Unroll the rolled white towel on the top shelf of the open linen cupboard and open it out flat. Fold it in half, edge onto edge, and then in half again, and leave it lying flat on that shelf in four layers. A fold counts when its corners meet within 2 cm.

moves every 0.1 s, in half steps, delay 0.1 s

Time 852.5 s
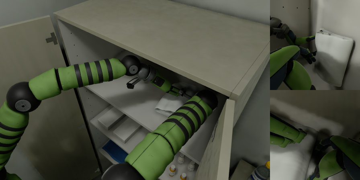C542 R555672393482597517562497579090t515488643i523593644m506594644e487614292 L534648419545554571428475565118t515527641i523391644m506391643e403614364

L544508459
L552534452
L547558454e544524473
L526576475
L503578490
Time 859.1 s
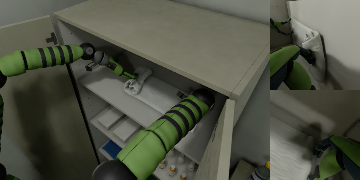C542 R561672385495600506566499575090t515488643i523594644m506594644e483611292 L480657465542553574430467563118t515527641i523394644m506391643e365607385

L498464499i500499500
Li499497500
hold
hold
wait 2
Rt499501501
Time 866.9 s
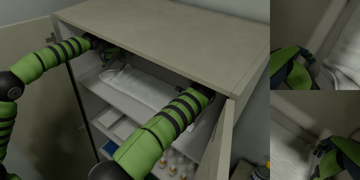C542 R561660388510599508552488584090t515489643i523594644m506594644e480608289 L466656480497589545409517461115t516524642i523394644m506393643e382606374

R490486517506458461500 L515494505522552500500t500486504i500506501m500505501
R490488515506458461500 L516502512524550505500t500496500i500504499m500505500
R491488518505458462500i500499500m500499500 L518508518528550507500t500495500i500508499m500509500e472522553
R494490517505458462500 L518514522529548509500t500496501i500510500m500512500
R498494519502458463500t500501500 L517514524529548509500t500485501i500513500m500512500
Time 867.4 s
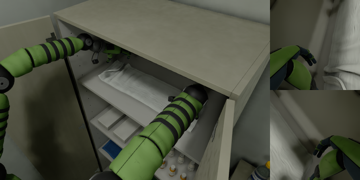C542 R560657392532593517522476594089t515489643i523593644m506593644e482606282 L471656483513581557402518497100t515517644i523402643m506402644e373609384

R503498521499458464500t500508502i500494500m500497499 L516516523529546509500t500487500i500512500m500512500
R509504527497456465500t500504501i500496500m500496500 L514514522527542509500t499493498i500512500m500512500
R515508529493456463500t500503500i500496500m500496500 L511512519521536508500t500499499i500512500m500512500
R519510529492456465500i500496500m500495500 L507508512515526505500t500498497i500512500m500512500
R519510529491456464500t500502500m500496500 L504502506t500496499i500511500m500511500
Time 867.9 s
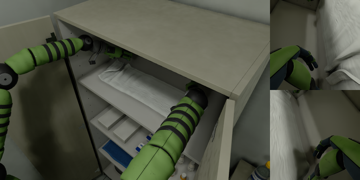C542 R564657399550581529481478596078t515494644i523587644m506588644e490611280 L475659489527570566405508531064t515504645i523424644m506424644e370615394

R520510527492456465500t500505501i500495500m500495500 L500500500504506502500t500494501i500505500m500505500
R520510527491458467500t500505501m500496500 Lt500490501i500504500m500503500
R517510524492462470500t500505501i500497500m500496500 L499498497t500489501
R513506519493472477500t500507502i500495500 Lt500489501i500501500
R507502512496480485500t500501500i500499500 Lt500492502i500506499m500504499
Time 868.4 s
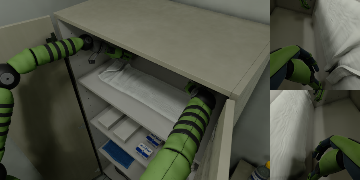C542 R568659405558572539452491587067t515500645i523582644m506582644e499619282 L475659489528570566406506534046t515492646i523431644m506431644e370616395

Lt500499500i501500500m501500500
Rt500498499 Lt500500499i500499500m500499500
Lt500500499
hold
hold
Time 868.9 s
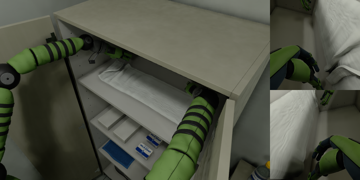C542 R569659407558570542446494584065t515501645i523581644m506581644e501620283 L475659489528570566406506534040t515486646i523432644m506431644e370616395

R497506492498504504500 L495502496500498500500m500501500
R495514487497508507500t500499500m500501500 L494508495497498501500
R493526479495514511500 L491520491496496503500
R492534474494516513500 L489530490496496503500
R493540477495514511500 L492538489496496503500
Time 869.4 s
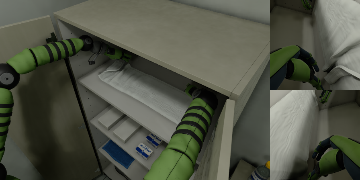C542 R568663404557574536452494588066t515500645i523581644m506582644e499619282 L474662488526571565405506532039t515486646i523432644m506432644e369615395

R496540485496510509500m500499500 L493538492
R497534492 L495534496
R499526497t500502500i500498500m500498500 L497528496t500499500
R498514499t500503501m500499500 L499516497i500501500m500501500
R495504502t500502500m500498500 Li500502500
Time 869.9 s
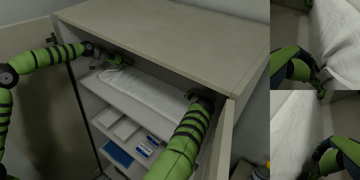C542 R568670402556577532457493590063t515502645i523580644m506580644e499619282 L474669487525572565405506531038t515485646i523432643m506432644e368616395

R494500504t500501500m500499500 Lt500496501
R496498505t500505501i500496500m500498500 Lt500499500m500502500
R496500505t500504501i500495500m500495500 Lt500497500m500501500
R496498505i500498500m500499500 Lt500494500i500503499m500502499
R496498505t500507501i500496499m500497499 L500502500t500499500i501500500m501500500
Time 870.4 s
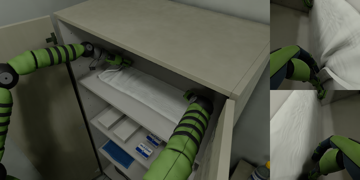C542 R567671403556577533456493590055t515506646i523575644m506576644e499619283 L474669487526572565405506531031t515481647i522436643m506434643e368616395

R496498505t500503500i501496500m500496500 Lt500496500i500502500m500502500
R496498505t500503499i501496500 L501500498t499500500i500498501m500499501
R496498505t500503500i500496501m500496501 Lt500501500i500500501m500502500
R496498505t500505500i500496500m500495500
R496498505t500505500i500495500m500495500 Lt500501500i501501501m500503500
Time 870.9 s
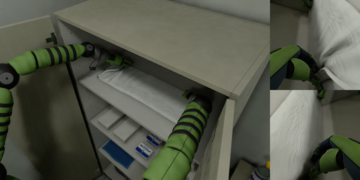C542 R567671405556577533457493590042t515512646i523569644m506570644e499619284 L474669487525572565405506531029t515480647i523437644m506436643e369616396

R496498505t500505500i500495500m501495500 Lt500497500i500501500m500500499
R496498505i500498500m500499500 L501498498t500493500i500503499m500501499
R496498505t500509501i499494499m500497499 Lt500501500i500501500m500500501
R495496506t500515500i499491497m500495498 L502498496t500497500i500504499m500502500
R493496505t500515500i499491497m500494498 Lt500500499i500501501m500501501
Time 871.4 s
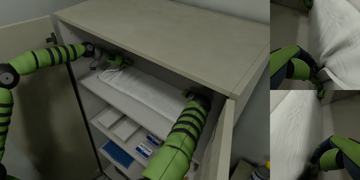C542 R566671406556577533456493590023t515525647i522561643m506564643e499619285 L474669487525572565405506531024t515478647i523439643m506438644e369616396

R493496505t500511500i500492498m500494499 L502498496t500496499i500504500m500505500
Rt500509500i500493500m500494500 Lt500498500
R496496503t500508499i500493499m500494500 Li501500500m500501500
Rt501508499i499493499m500495500 L501498498t500494500i500503499m500501499
Rt501509499m500496500 Lt500488500i499506498m500502499
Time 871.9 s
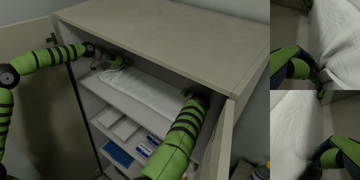C542 R565670407555577532457493590007t515533647i523554642m506556642e498619286 L475669487525572565405506531016t515473647i523442643m506441643e369616395

R498498499t501510499i499492498m500495499 Lt501484499i499509497m500504498
R498498499t501511499 Lt501487499i499508498m500504499
Rt501512499i499492498m500496499 Lt501490498i499507498m500505499
Rm500496499 Lt501490499i499508498m500504500
Lt501489499i499508498m500504500
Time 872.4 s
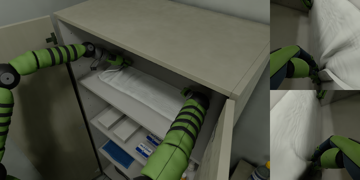C542 R565670407556577533456493590005t515532647i523552643m506553643e498620287 L475669487525572565405506531000t515463646i523449643m506448643e369616395

Rt501513499i499492497m500496499 Lt501488499i499509498m500504500
hold
Lt501487498
Li498509497m500504499
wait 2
Lt501485499
hold
Lm500504499
Lt501485498
hold
R496494498 L497496496
R497488496 L495490496
R496476494 L492476494
R494462490 L488462492
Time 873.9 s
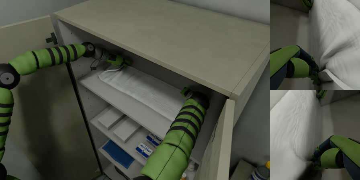C542 R565669407556577533457493590005t515532647i523552643m506553643e498619286 L475668487525572565405506531000t515464646i523450643m506449643e369616395

R491452487 L483452490
R491446482 L479446488
R493450481 L477450489
R495460482 L481460489
R496474489 L488474492
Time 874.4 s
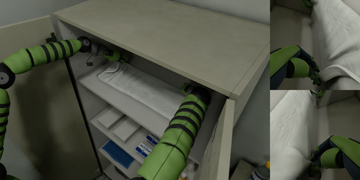C542 R564660405556576533456493590005t515532647i523552643m506553643e495616284 L471659485525572565405506531000t515464646i523450643m506449643e366612392

L494486495
hold
hold
R497498496
hold
hold
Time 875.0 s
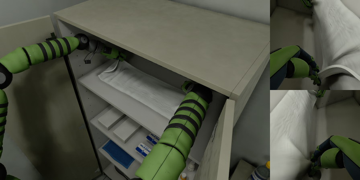C542 R564658404556577532456493590005t515532647i523552643m506553643e495616284 L470657485525572565405506531000t515464646i523450643m506449643e366612391

hold
R496494494499498497500 L491492491502500501500
R493490488499498493500 L485486481504502502500
R486482478499496488500 L470474466507504503500
R481474471499496484500 L458464453511504505500
R477470465499494479500 L448458442513506506500
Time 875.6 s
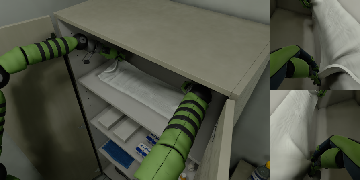C542 R563656402558574533455496589005t515532647i523552643m506553643e493613280 L467655481525570566405504532000t515464646i523450643m506449643e361608387

R476468462497494479500 L444454437514506507500
R475470459497494479500 L443458435513506506500
R474470461497496483500 L443462435510506507500
R474474461499498488500 L441472434506504505500
R475476464499498493500 L440478431
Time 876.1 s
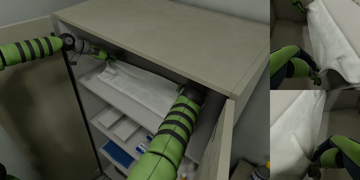C542 R558649394567566534452504587005t515532647i523552643m506553643e487606271 L456646469525565572407496536000t515464646i523450643m506450643e347600375

R474480463 L437484428
R474480463 L436486429
R474482463 L438488430500500500500
R476482466 L443490435
R482486473 L455492447
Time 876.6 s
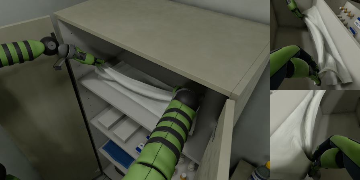C542 R553645387568564535451505587005t515532647i523552643m506553643e482603263 L443643454525564573407495537000t515464646i523450643m506450643e332597363

R487490481 L467494462
R492494489 L482498478
L492500489
R497498496
hold
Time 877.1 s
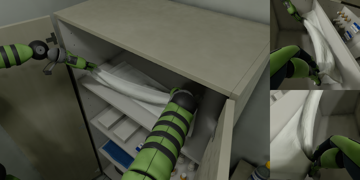C542 R551644384568564535451505587005t515532647i523552643m506553643e481602261 L437642448525564572407495537000t515464646i523450643m506450643e327597360

hold
hold
hold
R499496497
hold
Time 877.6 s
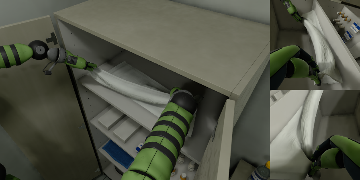C542 R551644384568564535451505587005t515532647i523552643m506553643e481602261 L437642448525564572407495537000t515464646i523450643m506450643e327597360

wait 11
L497498496
R499498493 L493502492
R496498489 L486508482499498502500
R493498481 L474520467497494501500
R492498476 L464530454495492502500
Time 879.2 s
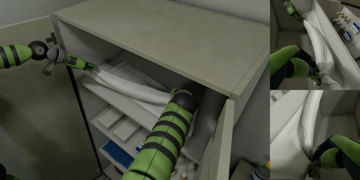C542 R551644383568564535451505587005t515532647i523552643m506553643e480601260 L436643447525565572407495536000t515464646i523450643m506450643e325597358

R492498470 L455538445495490502500
R492498470 L453540442494490504500
R492498470t500509499i499495498m500498499 L455538445494490504500
R492498474t500501500i499500500m500501500 L459534451494490504500
R496498480t500489500i500508501m500508501 L465530463495492502500
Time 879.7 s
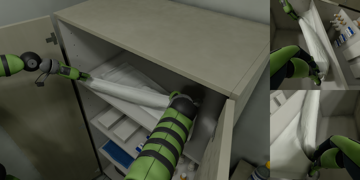C542 R549644378568564535451505587006t515532646i523553643m506553643e478600255 L427652436519568571405495530000t515464646i523449644m506449643e317597350

R498498486t500494500i500502500m500502500 L469526476i498509496
Rt500490500i500506500m500506500 L470524488
R497498496t500489500i500509500m500509500 L470526494
Rt500486499i500513500m500513500 L464528496
L461530497
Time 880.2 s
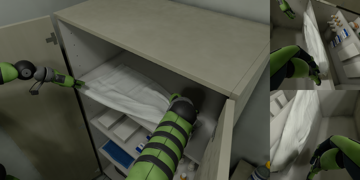C542 R549644376568564535451505587031t515518647i523564644m506564644e477600254 L420658432516569570404495527000t515464646i523450644m506449643e313598346

Rt500495500 L462530495
L466528497
L472522498
L481514498
hold
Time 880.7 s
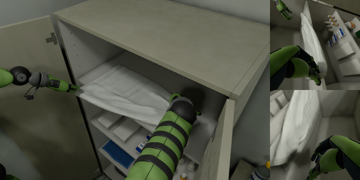C542 R549644376568564534451505587045t515511646i523571644m506571644e478600254 L414664432516569570404495527000t515464646i523450644m506449643e309600344

L495502497
hold
hold
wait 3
R490502511502498501500t500498499i500501500m500502500
R482504527502494501500t500497499i500503500m500503500
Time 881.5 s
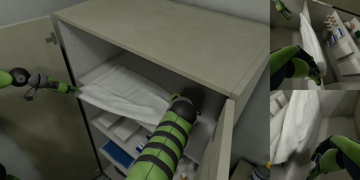C542 R549644376568564534451505587045t515511646i523571644m506571644e478600254 L413665432516569570404495527000t515464646i523450644m506449643e308600344

R468512558504490500500t500495499i500505500m500505500
R455516580506486501500t500497500i500502500m500502500
R443522599508482502500t500492499i500506500m500506500
R439522608509480504500t500497500i500502500m500502500
R437522612509480504500t500493499i500507500m500507500
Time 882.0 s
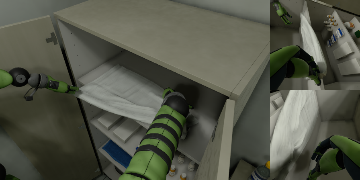C542 R541647391564564543443502582058t515504646i523577644m506578644e482603263 L413665432516569570404495527000t515464646i523450644m506449643e308600344

R438524614510480503500t500497499i500503500m500502500e528528576
R439526613510480503500t500493498i500507500m500507500
R439530613510482503500t500497499i500502500m500502500
R440536611508486502500t500492498i500507500m500507500
R442546607505490503500t500497499i500502500m500502500
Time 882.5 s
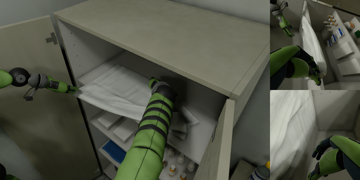C542 R528653416556562555433495574070t515499645i523584644m507584644e488609280 L413665432516569570404495527000t515464646i523450644m506449643e308600344

R442556601t500493498i500506500m500506500
R447562592t500497499i500502500m500502500
R455564574t500493499i500506500m500506500
R467560555
R480552532501500498500 L499496497
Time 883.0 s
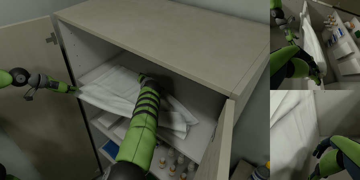C542 R517666437553562558430493571085t515491643i523592644m507591644e488617297 L413665432516569570404495527000t515464646i523450644m506449643e308600344

R493542519 L503494499
R507526517 L510492507
R519514525 L520488514
R535506537 L529484523
R544506546t501500500 L535480528
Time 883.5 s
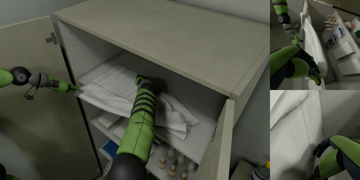C542 R517672443554561558430494571090t514488643i523593644m507593644e489622303 L415663434516569570404495527000t515464646i523450643m506449643e311599347

R551504551 L540478533
R552504554 L540478533
R552502554 L538478532
R550498548 L536478531
R542482533t502501501 L531480524
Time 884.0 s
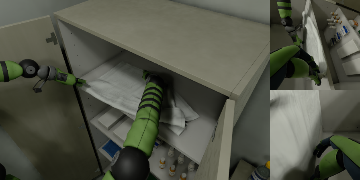C542 R527672454553562558430494571091t514488642i523594644m507593644e491634316 L423659441516570570404495527000t515464646i523450643m506449643e319598353

R533464514t502502501i500499501 L524484518
R522440486
R515428460500502500500t500502500i500497500m499497500 L504494500
R518430431499504502500t499501500i500499499m499499500
R525446408498508504500t499505502i500496500m500498500e506430423
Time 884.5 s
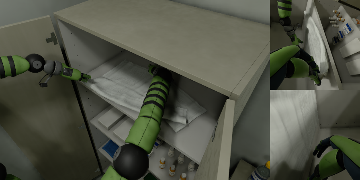C542 R533663454554562557430494572087t516490643i523592644m506592644e490633315 L427657444516569570404495527000t515464646i523450643m506449643e321597356

R536462389497510505500t499503500m500496500e511424403 L501498498
R541474378496510505500t500501500i500498500m500499500
R542478371496510505500t500504501i500496500m500498500
R543480370494510504500t500501500i500496500m500496500
R543480370495510506500t500501500i500495500m500495500
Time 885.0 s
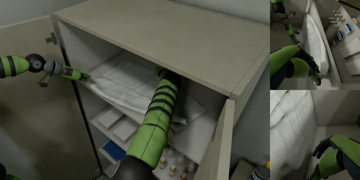C542 R541656431556565552436494576078t515495645i523587644m506589644e493618293 L427657444516569570404495527000t515464646i523450643m506449643e322597356

R542478371495510506500t500503500i500495500m500495500
R542480376495510506500i500495500m500495500
R539482383496510505500t500504501i500495500m500495500
R530486406496508505500t500504501m500495500
R520490432496506503500t500504501m500497500
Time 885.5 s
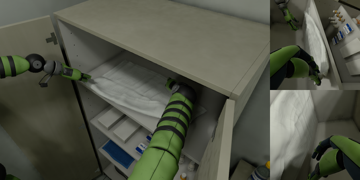C542 R550653404557568546442494581066t515498645i523579644m506581644e492610273 L427657444516569570404495527000t515464646i523450643m506449643e322597356

R509492462t500504500
Rt499500500i500499500m500499500
Rt500504501i500496499m500498499
R499498497t500501500i500501500m501500500
Ri500502500m500501500 L497498496
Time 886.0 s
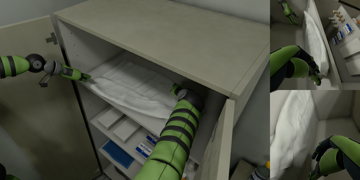C542 R552652397557569544443494582058t515503646i523576644m506577643e491609270 L427657444516569570404495527000t515464646i523450643m506449643e322597356

hold
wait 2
L497498496
hold
hold
R497498496500504504500
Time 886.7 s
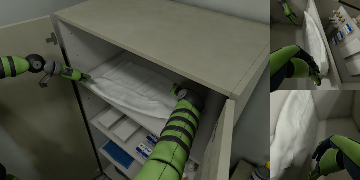C542 R552652397557569544443494582061t515503645i523579644m506579644e491609270 L427657444516569570404495527000t515464646i523450643m506449643e321597356

R495498491501508512500
R494500486504516524500
R491502482506522534500
R491504478507526541500
R489504477507528546500
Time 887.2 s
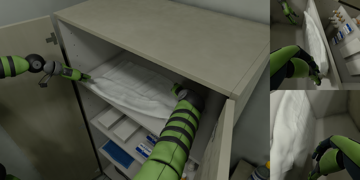C542 R550653395549578540455483588061t515503645i523579644m506579644e490608269 L427657444516569570404495527000t515464646i523450643m506449643e321597356

R490502475506530547500
R490502475506530547500
R488502479503532544500
R487504481500532542500
R487504485492536539500
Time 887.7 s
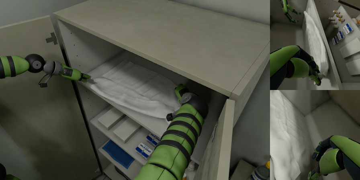C542 R547654390531588535481470593061t515503645i523579644m506579644e487606267 L427657444516569570404495527000t515464646i523450643m506449643e321597356

R488504488487538536500
R491504491482540533500
R490506493480540532500
R492504494478542532500
R490504493478542532500
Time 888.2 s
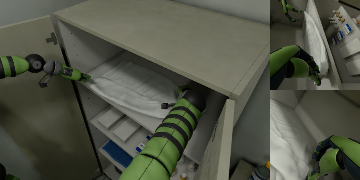C542 R544656388514597519515479597061t515503645i523579644m506579644e483604274 L427657444516569570404495527000t515464646i523450643m506449643e321597356

R490504493479540530500
R493506492480536528500
R495504493484530523500
R496502494490522517500
R495500496494512508500
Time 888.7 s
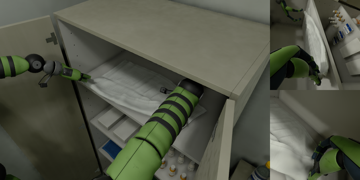C542 R542658386496600503543499590061t515503645i523579644m506579644e481606283 L427657444516569570404495527000t515464646i523450643m506449643e321597356

hold
hold
R499500497500500500500
hold
hold
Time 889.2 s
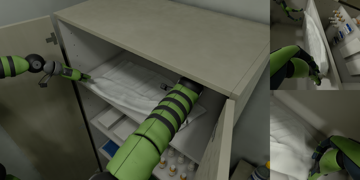C542 R541658385493600502546502589061t515503645i523579644m506579644e480606283 L427657444516569570404495527000t515464646i523450643m506449643e321597356

R499498497
R500504496t500501500i500499500
R500516491498500499500t500506501i500496499m500498499
R502534487496500498500t500505501i500495500m500495500
R501548485495500496500i500498500m500498500
R500552487t500501500i500499501
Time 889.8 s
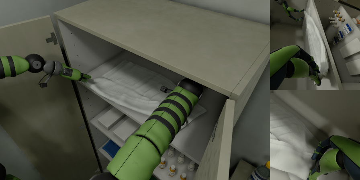C542 R542663384494600500546503589052t515508646i523574644m506575643e480606283 L427657444516569570404495527000t515464646i523450643m506449643e321597356

R500542491497500496500i500499500m501500500
R500528496t500505501i500496500m500498500
R499514497t500503500m500495500
Rt500504500i500495500
R499500497499500502500m500496500
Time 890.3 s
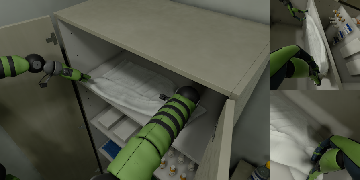C542 R542669383496600498546503589045t515511646i523570644m506572643e480606282 L427657444516569570404495527000t515464646i523450643m506449643e321597356

Rt500505500i500495500m500496500
Rm500496500
Rt500505500i500495500m500496500
R499496497498500499500m500496500
R499496497497500501500t500505500i500495500m500496500
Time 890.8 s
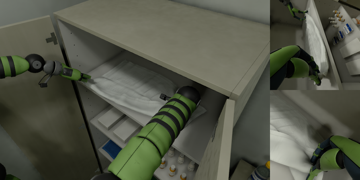C542 R542669383495600498546504589031t515518647i523564644m506565643e481606283 L427657444516569570404495527000t515464646i523450643m506449643e321597356

Rm500496500
Rm500499500
Rt500509500i499495498m500498499
Rt500514500i499491497m500496499
Rt500515500i499491497m500495499
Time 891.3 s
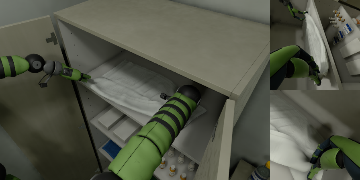C542 R542669383494600497546506589015t515529647i522556642m506561643e481606283 L427657444516569570404495527000t515464646i523450643m506449643e321597356

Rt500512499i499492498m500494499
Rt501511499i499492498m500495499
Ri499491498m500496500
Rt501511500i499491498m500495500
Rt501512499
Ri499491497
hold
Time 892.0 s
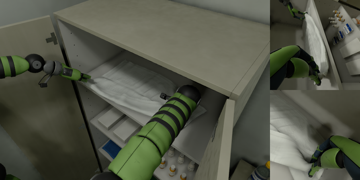C542 R542669383494600497546505588007t515531646i523553643m506554643e481606283 L427657444516569570404495527000t515464646i523450643m506449643e321597356

Rt501513499m500496499
R497496496t501514499i498491497
R494488495
R491478491
R487464485
R482454478
R475450470
